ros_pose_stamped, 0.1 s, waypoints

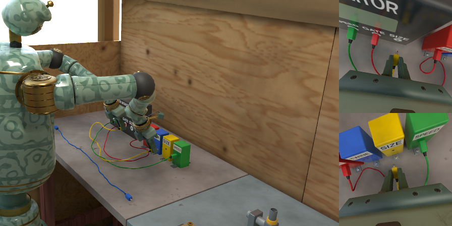R 563 -85 61, 43 -2 -90, -5 -100 0, 14. L 561 179 70, 41 1 -91, 5 -100 1, 14. Base. Camera -306 -1327 752, 57 75 -33, 81 -59 6
right_pose: {position: {x: 0.5628, y: -0.0850, z: 0.0613}, orientation: {x: 0.976, y: -0.026, z: 0.218, w: 0.003}}
right_gripper: {position: 0.0138}
left_pose: {position: {x: 0.5608, y: 0.1790, z: 0.0704}, orientation: {x: -0.977, y: -0.023, z: -0.212, w: 0.002}}
left_gripper: {position: 0.0138}
base: {forward: 0.0000, left: 0.0000, turn_left: 0.000}

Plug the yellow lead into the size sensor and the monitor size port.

right_pose: {position: {x: 0.5752, y: -0.0818, z: 0.0583}, orientation: {x: 0.976, y: 0.002, z: 0.218, w: -0.003}}
right_gripper: {position: 0.0000}
left_pose: {position: {x: 0.5674, y: 0.1753, z: 0.0593}, orientation: {x: -0.976, y: -0.010, z: -0.216, w: 0.000}}
left_gripper: {position: 0.0000}
base: {forward: 0.0005, left: 0.0000, turn_left: 0.000}
